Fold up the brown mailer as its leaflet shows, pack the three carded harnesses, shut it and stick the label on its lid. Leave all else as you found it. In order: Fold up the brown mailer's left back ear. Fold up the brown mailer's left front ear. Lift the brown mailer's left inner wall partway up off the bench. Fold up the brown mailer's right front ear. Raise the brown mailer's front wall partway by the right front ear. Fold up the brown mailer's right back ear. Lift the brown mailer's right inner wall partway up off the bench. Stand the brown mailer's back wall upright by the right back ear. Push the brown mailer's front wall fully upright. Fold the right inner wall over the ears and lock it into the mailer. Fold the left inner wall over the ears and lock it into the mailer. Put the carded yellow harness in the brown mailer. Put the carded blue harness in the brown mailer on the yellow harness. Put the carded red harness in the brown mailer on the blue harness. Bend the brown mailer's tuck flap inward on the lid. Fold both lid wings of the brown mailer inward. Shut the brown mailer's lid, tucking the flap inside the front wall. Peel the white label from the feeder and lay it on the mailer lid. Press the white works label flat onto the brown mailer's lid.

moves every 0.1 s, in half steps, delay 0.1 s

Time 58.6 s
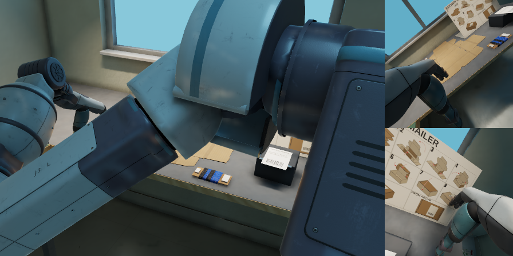C526 R620614478500600500549500587119t521486652i530630654m506630655e689587377 L430620451500600499451499413119t521513652i530370654m506370654e424599325

hold
R500494500e492508498 L500496500
R500482500e479520492 L502486501e496482498
R501466503e466520487 L501470503e493466496
R501450503503500499500e460508486 L501456503503500499500e492454498
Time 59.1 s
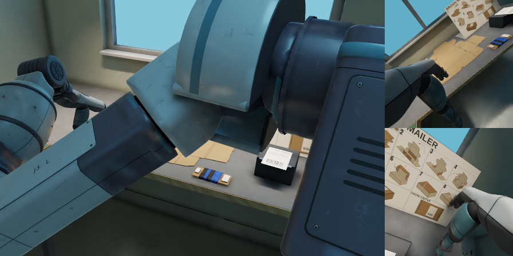C526 R620612478500600500549500587119t521486652i530630654m506630655e688589377 L430618452500600499451499413119t521513652i530370654m506370654e423598325

R502440501e460496486 L500444500e492450498
R500434500e461488489 L500438500e491450500
R500440500501500498500e465478489 L500444500e492452503
R502448501e471470487 L501452503e495458502
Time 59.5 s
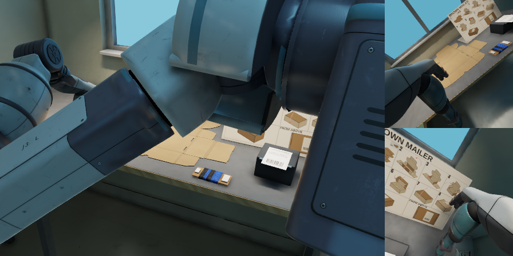C526 R620599478500600501549499587119t521486652i530630654m506630655e680589374 L430606452500600501451501413119t521513652i530370654m506370654e421589325

R500454500501500498500e474466485 L502456501501500498500e495460502
R500452500e474464485 L500454500e495462502
R500454500e474462485 L500454500e495462502
R500452500e472462484 L500452500e494464504
